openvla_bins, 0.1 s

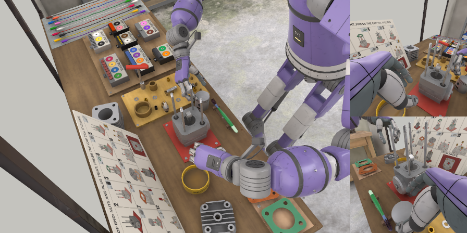R 90 -100 1077, 62 68 39, -47 72 -51, 68, tips 14 6 124, 24 88 126, 7 89 125, -10 41 66. L 100 96 836, 11 -5 99, 98 18 -10, 28, tips 15 -25 125, 21 -69 125, 4 -68 125, -13 -69 122. Base. Camera 891, -11 -59 -80

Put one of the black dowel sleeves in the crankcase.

128 128 128 128 128 128 180 128 128 128 128 128 128 128 128 128 128 128 128 128 128 128 128 128 128 76 128 128 128 128 128 128 128 128 128 128 128 128 128 128 128
